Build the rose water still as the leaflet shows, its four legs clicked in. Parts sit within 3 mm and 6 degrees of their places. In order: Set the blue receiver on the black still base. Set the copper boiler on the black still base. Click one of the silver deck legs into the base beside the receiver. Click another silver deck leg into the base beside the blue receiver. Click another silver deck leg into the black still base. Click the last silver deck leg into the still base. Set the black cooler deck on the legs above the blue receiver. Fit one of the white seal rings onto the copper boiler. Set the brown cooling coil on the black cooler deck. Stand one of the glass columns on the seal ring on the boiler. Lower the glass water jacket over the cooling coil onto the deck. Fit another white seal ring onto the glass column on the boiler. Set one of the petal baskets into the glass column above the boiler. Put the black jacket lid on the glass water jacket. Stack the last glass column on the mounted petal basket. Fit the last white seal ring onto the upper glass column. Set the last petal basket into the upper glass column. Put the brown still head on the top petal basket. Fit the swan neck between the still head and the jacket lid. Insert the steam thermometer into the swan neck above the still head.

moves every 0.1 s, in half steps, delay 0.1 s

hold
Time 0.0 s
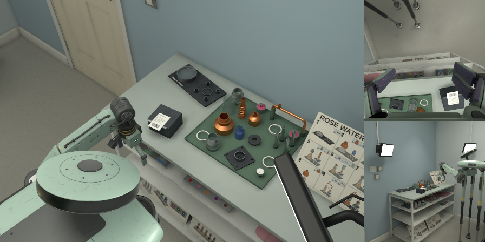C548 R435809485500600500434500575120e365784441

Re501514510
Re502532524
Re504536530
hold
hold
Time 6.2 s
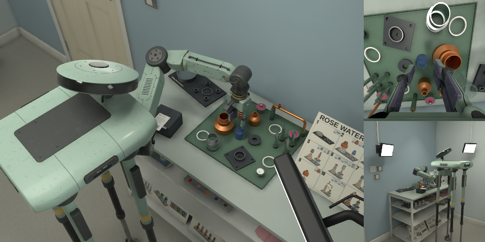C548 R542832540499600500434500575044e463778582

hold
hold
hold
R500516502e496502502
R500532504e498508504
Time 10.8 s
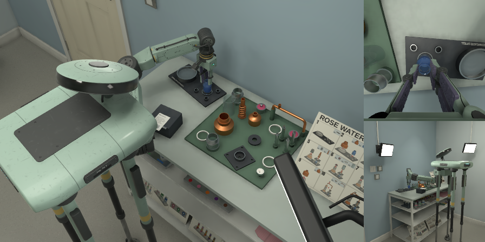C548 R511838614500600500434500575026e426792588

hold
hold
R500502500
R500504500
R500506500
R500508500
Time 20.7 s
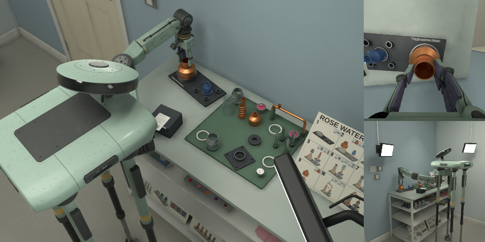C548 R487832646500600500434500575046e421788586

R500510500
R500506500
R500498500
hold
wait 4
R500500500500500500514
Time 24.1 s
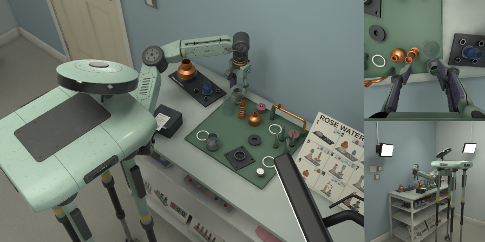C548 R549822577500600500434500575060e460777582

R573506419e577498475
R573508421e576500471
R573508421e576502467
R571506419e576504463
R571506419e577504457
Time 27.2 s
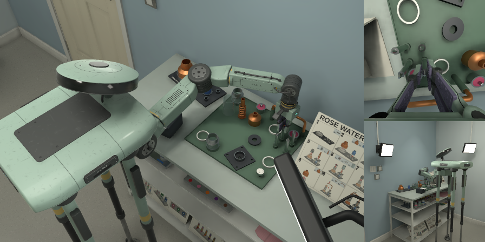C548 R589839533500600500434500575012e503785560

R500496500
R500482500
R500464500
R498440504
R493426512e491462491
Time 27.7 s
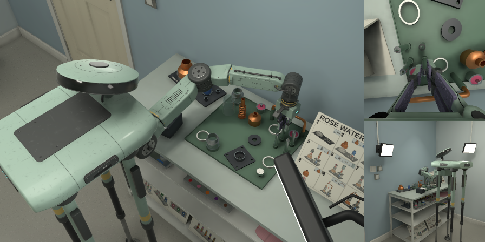C548 R589835533500600500434500575011e503783559

R479434541e475464510
R463454575e456478533
R452476593e445490546
R450490593e443498546
R450494593e443498542
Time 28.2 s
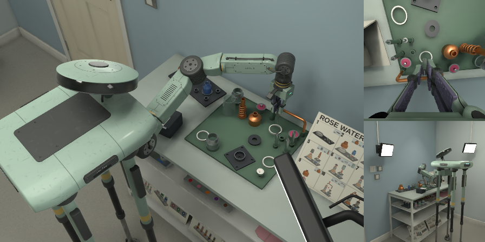C548 R582821547500600500434500575011e494776564

R448494596e442498540
R446494594e444498536
R444494592e442502534
R442494588e444498528
R438494588
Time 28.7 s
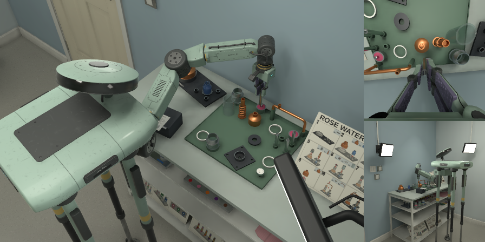C548 R566819575500600500434500575011e476776576

R434494589
R431494583e437500522
R429494581e441500520
R425492579e437498516
R423494575e437500514
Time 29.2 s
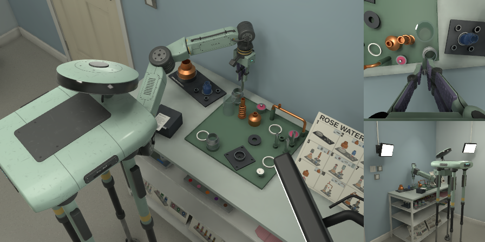C548 R549817596500600500434500576011e462777581

R422496569e439502512
R418498569e439504510
R416504570e438506508
R420518565e440512508
R426532561e444518508
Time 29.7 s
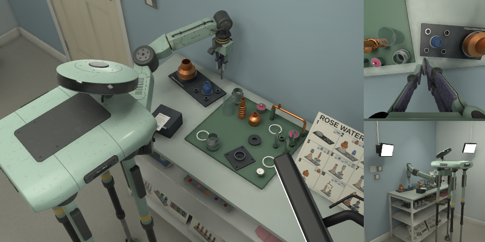C548 R525817617500600500434500575011e442778585

R439550550e454526509
R458564535e464532508
R477558520e478528507
R492542507e488520505
R498522500
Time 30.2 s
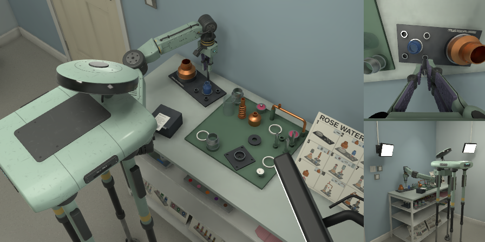C548 R513830627500600500434500575011e434784587

hold
R500500500
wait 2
R500502498
R500504498
R500508500
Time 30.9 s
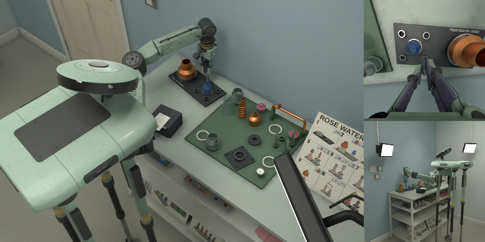C548 R513833627500600500434500575011e433786587

R500510500
R500512500
R500512500
R500510500
R500510500
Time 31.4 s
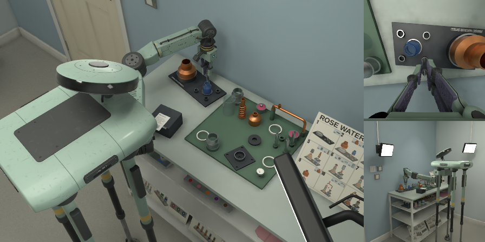C548 R513836627500600500434500575011e432787588

R500512500
R500512500
R500510500
R500516500
R500520500
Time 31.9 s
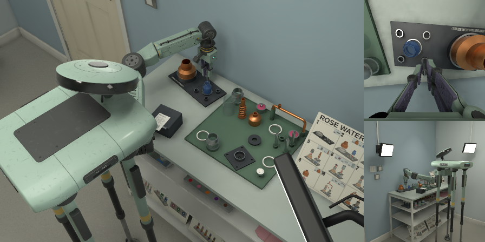C548 R513837627500600501434500575011e432788588

R500524500
R502528500498500500500
R502502502500500500500
R502502500498500500500
hold
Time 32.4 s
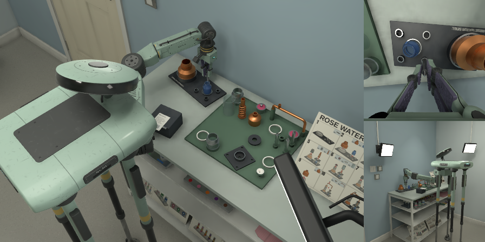C548 R513838627500600500434500575011e432789588

hold
R502502500
hold
hold
R502500500
R502498498
R502496498
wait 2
R502496500498500500517
hold
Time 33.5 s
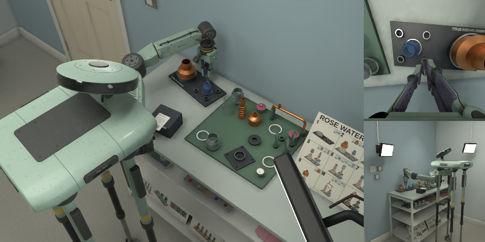C548 R513838627500600500434500575012e432789588

hold
R500500500
hold
hold
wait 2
R500478500
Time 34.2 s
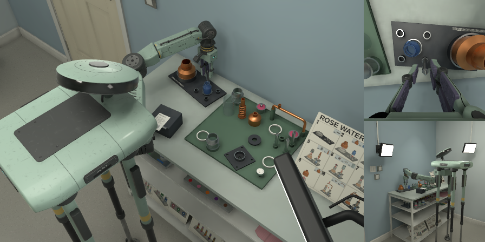C548 R513837627500600499434500575028e432789588

R500452500
R502426496e511460491
R509416485e517454489
R527430458e519462489
R548456431e523470490
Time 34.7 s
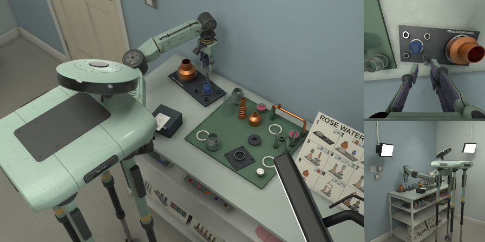C548 R514823626500600499434500575028e435782587

R557482414
R558498410
R558506410500500500503
R562510408e538494496
R560510410e544490493
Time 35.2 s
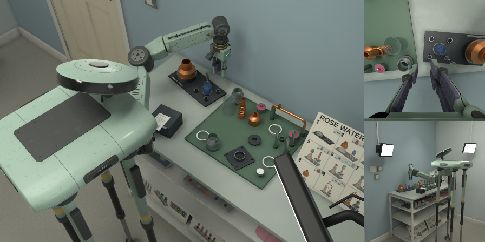C548 R530818601500600500434500575031e444777585

R560508410e548494493
R560508408e552496493
R560508408e555496488
R560508408e561496486
R560508410e563496482
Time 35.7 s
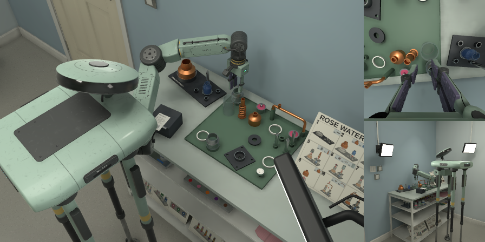C548 R546821576500600500434500575031e459776582

R560508408e567494478
R560510410e569500475
R560508408e570500471
R558508410e570500467
R558508410e570500461
